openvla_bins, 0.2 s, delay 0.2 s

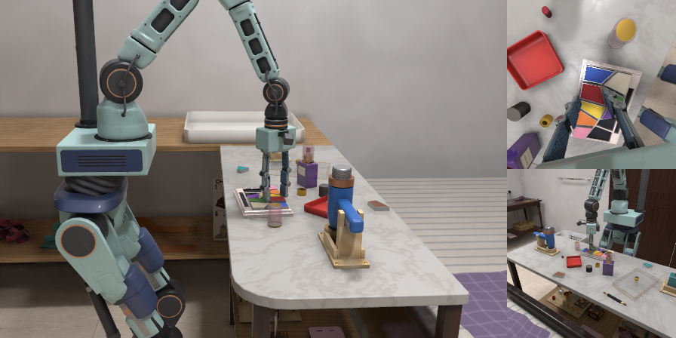R 61 62 1548, 0 96 28, -80 16 -57, 50. Base. Camera 537, 2 -96 -28

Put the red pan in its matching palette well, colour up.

128 128 128 128 128 128 120 128 128 128
